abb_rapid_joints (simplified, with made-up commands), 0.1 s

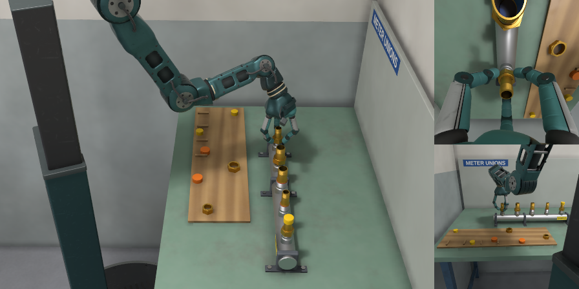R joints -3 20 82 -32 -79 -126, 536 -30 930, -1 1 -100, -63 78 1, 31, tips 0 -24 151, 20 12 152, -21 12 152. Torso joints 811. Base. Camera -158 -1288 1960, 29 75 -60, 93 -36 0
MoveAbsJ [-3.3,20.5,82.2,-31.9,-79.3,-126.1], v10, fine, tool0;
g_MoveTo 31.3;
Set_thumb [0.0,-24.1,151.3];
Set_index [20.2,11.7,152.1];
Set_middle [-21.2,12.2,151.7];
Set_torso [811.0];
Set_base [0.0,0.0,0.0];

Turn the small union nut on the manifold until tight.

MoveAbsJ [0.1,16.5,88.2,-16.7,-68.3,-154.5], v800, fine, tool0;
g_MoveTo 34.6;
Set_thumb [0.0,-25.9,151.3];
Set_index [20.6,12.0,151.6];
Set_middle [-21.9,12.5,151.6];
Set_base [0.2,0.0,0.0];
